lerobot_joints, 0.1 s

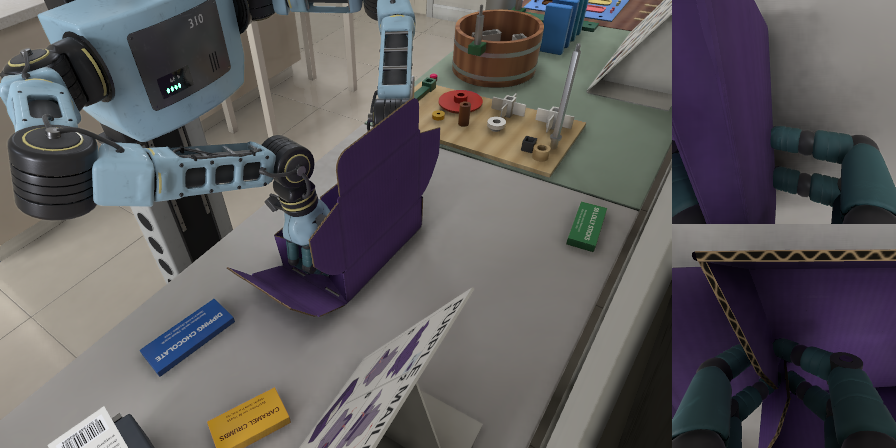R joints 94 31 -112 104 81 -64 -13, 464 -79 831, 14 6 -99, 3 100 6, 0, tips 19 -18 134, 19 -2 123, -19 6 128, -19 -9 129. L joints 92 32 -116 93 -90 66 147, 480 137 799, 1 1 -100, 5 100 1, 5, tips 18 -4 103, 19 -24 112, -19 -24 112, -19 -3 102. Torso joints 658. Base. Camera 903 -520 1486, -49 55 -67, 79 61 -8
{"right_j1.pos": 94.1, "right_j2.pos": 31.1, "right_j3.pos": -111.9, "right_j4.pos": 103.8, "right_j5.pos": 81.4, "right_j6.pos": -64.5, "right_j7.pos": -12.7, "right_grip.pos": 0, "right_thumb_x.pos": 19.2, "right_thumb_y.pos": -18.3, "right_thumb_z.pos": 134.2, "right_index_x.pos": 18.6, "right_index_y.pos": -2.1, "right_index_z.pos": 123.1, "right_middle_x.pos": -18.6, "right_middle_y.pos": 5.6, "right_middle_z.pos": 128.3, "right_ring_x.pos": -18.6, "right_ring_y.pos": -9.5, "right_ring_z.pos": 129.1, "left_j1.pos": 92.4, "left_j2.pos": 32.3, "left_j3.pos": -115.7, "left_j4.pos": 93.0, "left_j5.pos": -89.6, "left_j6.pos": 65.8, "left_j7.pos": 147.1, "left_grip.pos": 4, "left_thumb_x.pos": 18.5, "left_thumb_y.pos": -3.7, "left_thumb_z.pos": 102.6, "left_index_x.pos": 18.6, "left_index_y.pos": -24.4, "left_index_z.pos": 111.6, "left_middle_x.pos": -18.6, "left_middle_y.pos": -24.0, "left_middle_z.pos": 111.8, "left_ring_x.pos": -18.6, "left_ring_y.pos": -2.8, "left_ring_z.pos": 102.4, "t1.pos": 658.0, "forward.pos": 0.0, "left.pos": 0.0, "turn_left.pos": 0.0}

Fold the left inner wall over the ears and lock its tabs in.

{"right_j1.pos": 93.9, "right_j2.pos": 30.6, "right_j3.pos": -111.7, "right_j4.pos": 102.8, "right_j5.pos": 81.9, "right_j6.pos": -64.2, "right_j7.pos": -13.7, "right_grip.pos": 0, "right_thumb_x.pos": 18.6, "right_thumb_y.pos": -13.0, "right_thumb_z.pos": 133.0, "right_index_x.pos": 18.6, "right_index_y.pos": -8.3, "right_index_z.pos": 118.8, "right_middle_x.pos": -18.6, "right_middle_y.pos": -4.8, "right_middle_z.pos": 122.9, "right_ring_x.pos": -18.6, "right_ring_y.pos": 3.8, "right_ring_z.pos": 123.2, "left_j1.pos": 90.4, "left_j2.pos": 29.8, "left_j3.pos": -116.6, "left_j4.pos": 90.2, "left_j5.pos": -90.6, "left_j6.pos": 64.9, "left_j7.pos": 147.5, "left_grip.pos": 2, "left_thumb_x.pos": 18.5, "left_thumb_y.pos": -2.8, "left_thumb_z.pos": 107.1, "left_index_x.pos": 18.6, "left_index_y.pos": -21.4, "left_index_z.pos": 110.5, "left_middle_x.pos": -18.6, "left_middle_y.pos": -22.0, "left_middle_z.pos": 110.8, "left_ring_x.pos": -18.6, "left_ring_y.pos": -1.8, "left_ring_z.pos": 106.4, "t1.pos": 656.8, "forward.pos": 0.0, "left.pos": -0.1, "turn_left.pos": 0.0}
